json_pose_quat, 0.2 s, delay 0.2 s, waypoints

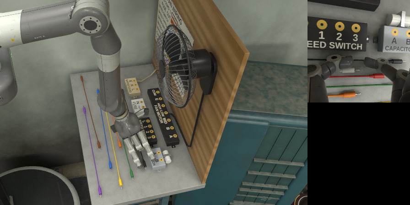R 574 -149 16, 37 -19 -91, -11 -98 16, 19, tips 0 -22 158, 30 123 159, 0 20 160, -30 123 159. Base. Camera 222 -960 1211, 30 61 -73, 93 -37 7
{"arm": {"position": [0.574, -0.149, 0.016], "rotation": [0.092, 0.976, -0.038, 0.194], "gripper": 0.019, "thumb": [0.000, -0.022, 0.158], "index": [0.030, 0.123, 0.159], "middle": [0.000, 0.020, 0.160], "ring": [-0.030, 0.123, 0.159]}, "base": [0.000, 0.000, 0.000]}

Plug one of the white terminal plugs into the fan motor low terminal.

{"arm": {"position": [0.568, -0.149, 0.012], "rotation": [0.092, 0.976, -0.038, 0.196], "thumb": [0.000, -0.023, 0.158], "index": [0.030, 0.125, 0.156], "ring": [-0.030, 0.125, 0.156]}, "base": [0.000, 0.000, -0.001]}
